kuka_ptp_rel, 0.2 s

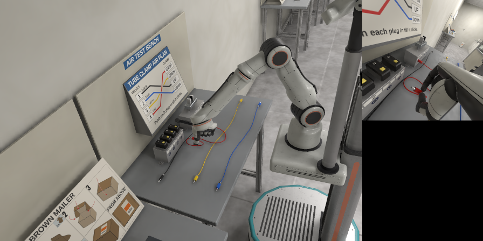R joints -31 22 113 -65 72 129, 569 126 58, 23 3 -97, 9 -100 -1, 0, tips 25 52 155, 26 78 156, 9 64 90, -14 61 80, -32 59 72. Torso joints 525. Base. Camera 26 1228 1122, 39 -70 -60, -91 -40 -13

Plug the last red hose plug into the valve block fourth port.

PTP_REL {A1 1.18, A2 3.48, A3 -3.41, A4 1.22, A5 2.04, A6 2.37}
SET_middle({middle_x 0.0, middle_y 0.0, middle_z -0.9})
